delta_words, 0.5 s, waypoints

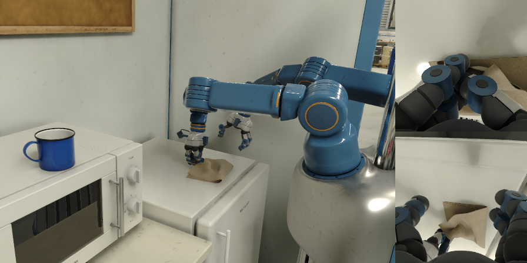R 169 481 1404, -30 95 7, 82 29 -49, 84, tips 0 -54 116, 16 53 117, -15 52 118. L 15 532 1274, -4 98 -18, 49 18 85, 0, tips 0 -5 110, 19 1 115, -21 6 112. Camera 1426, 1 31 95, 100 -5 0

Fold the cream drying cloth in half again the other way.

R left 1 open 1t500499500i500500500m500500500 L right 18 up 12 away 13 open 1t500492493i496509493m506506496
